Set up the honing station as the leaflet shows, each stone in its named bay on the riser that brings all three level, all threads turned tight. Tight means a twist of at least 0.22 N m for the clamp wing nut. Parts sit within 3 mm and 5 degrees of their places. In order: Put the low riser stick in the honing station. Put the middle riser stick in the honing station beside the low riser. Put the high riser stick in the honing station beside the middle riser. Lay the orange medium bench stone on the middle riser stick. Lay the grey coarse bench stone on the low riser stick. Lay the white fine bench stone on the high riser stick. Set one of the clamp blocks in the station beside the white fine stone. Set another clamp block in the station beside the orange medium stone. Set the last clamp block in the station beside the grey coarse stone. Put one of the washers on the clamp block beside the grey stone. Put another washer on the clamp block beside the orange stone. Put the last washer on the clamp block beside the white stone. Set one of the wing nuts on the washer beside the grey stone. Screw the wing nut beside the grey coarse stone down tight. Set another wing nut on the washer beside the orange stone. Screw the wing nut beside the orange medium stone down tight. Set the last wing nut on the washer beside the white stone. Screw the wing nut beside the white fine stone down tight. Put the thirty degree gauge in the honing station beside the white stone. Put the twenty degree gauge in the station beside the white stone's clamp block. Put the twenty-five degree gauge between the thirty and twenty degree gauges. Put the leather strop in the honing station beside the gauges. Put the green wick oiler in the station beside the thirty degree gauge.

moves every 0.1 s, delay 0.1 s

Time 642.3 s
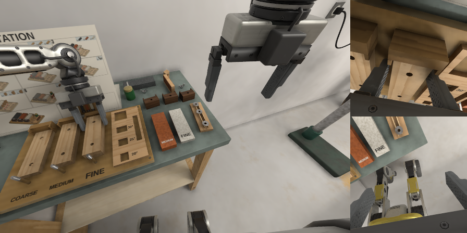C548 R534542299500600500600500508110e602505290 L433587315516589457594500535057e392519277 E495548

R511500497 L520475500504500501500e504484500
L538484499508501503500e510484506
R501500500 L550493499511501505500e516484511
L555499500513500505500
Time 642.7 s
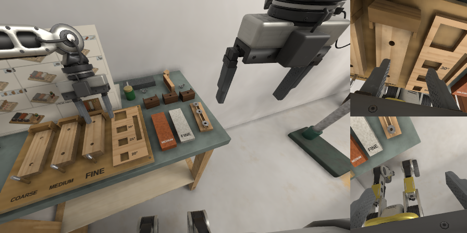C548 R538542298500600500600500509110e607506286 L445577315513593465594500534056e393513277 E495548

L557501499513500504500
L557500499513500504500
L557501499513500504500e539484520
L555502500512500504500
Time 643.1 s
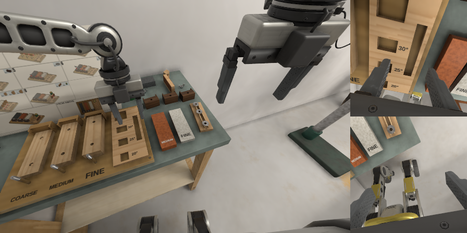C548 R538542298500600500600500509110e607506286 L470578314505599484594500534056e405507285 E495548

L547506499510500503500
L537509500508500502500
L522511500505500502500
L510511500503500501500
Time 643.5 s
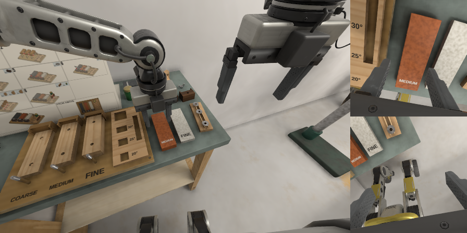C548 R538542298500600500600500508110e607506286 L489581314500600498594500533056e423503293 E495548

L503508500
hold
hold
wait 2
L500509500
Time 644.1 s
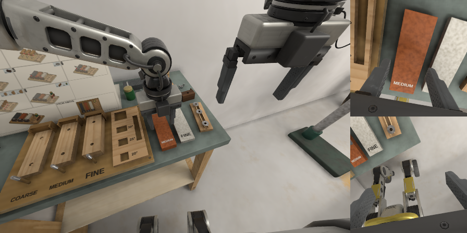C548 R538542298500600500600500509110e607506286 L491583314500600500594500533056e426504294 E495548

L501519500
L501524501500499500500
L500523501e504509504
L500515500e503504502
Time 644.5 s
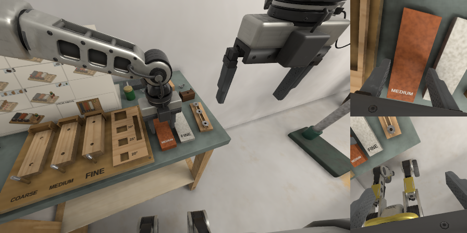C548 R538542298500600500600500508110e607506286 L491590314500600500594500534056e427507295 E495548

hold
hold
L500500500500500500460
L500500500500500500460
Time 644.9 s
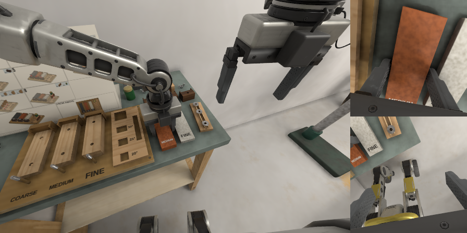C548 R538541298500600500600500508110e607506286 L491594314500600500594500534056e428508296 E495548

L500500500500500500460
L500500500500500500490
L500500500500500499490
L500500500500500500490
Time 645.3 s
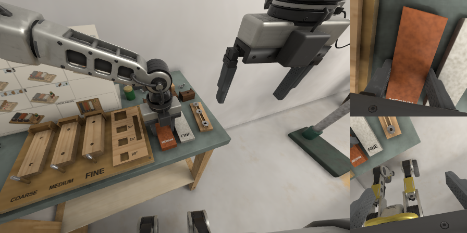C548 R538541298500600500600500508110e607506286 L491594314500600500594500534050e428508296 E495548

L500500500500500500500
hold
hold
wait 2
L500486500
